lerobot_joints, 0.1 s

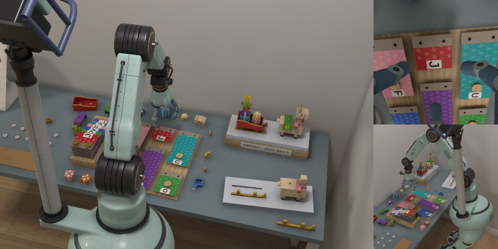R joints -3 26 109 -1 38 131, 449 23 118, -2 -1 -100, -61 -79 2, 75, tips 0 -45 147, 39 23 147, -39 23 146. Torso joints 272. Base. Camera -800 -402 1354, 69 18 -70, 25 -97 -1
{"j1.pos": -3.0, "j2.pos": 26.4, "j3.pos": 108.8, "j4.pos": -1.3, "j5.pos": 37.7, "j6.pos": 131.4, "grip.pos": 52, "thumb_x.pos": 0.0, "thumb_y.pos": -45.4, "thumb_z.pos": 146.6, "index_x.pos": 39.5, "index_y.pos": 22.5, "index_z.pos": 146.6, "middle_x.pos": -39.0, "middle_y.pos": 22.6, "middle_z.pos": 146.3, "t1.pos": 271.7, "forward.pos": 0.0, "left.pos": 0.0, "turn_left.pos": 0.0}

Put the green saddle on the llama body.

{"j1.pos": -9.4, "j2.pos": 30.0, "j3.pos": 103.7, "j4.pos": -2.4, "j5.pos": 38.8, "j6.pos": 133.6, "grip.pos": 53, "thumb_x.pos": 0.0, "thumb_y.pos": -44.8, "thumb_z.pos": 146.6, "index_x.pos": 39.3, "index_y.pos": 22.3, "index_z.pos": 146.6, "middle_x.pos": -39.2, "middle_y.pos": 22.8, "middle_z.pos": 146.4, "t1.pos": 271.6, "forward.pos": 0.0, "left.pos": 0.0, "turn_left.pos": 0.0}
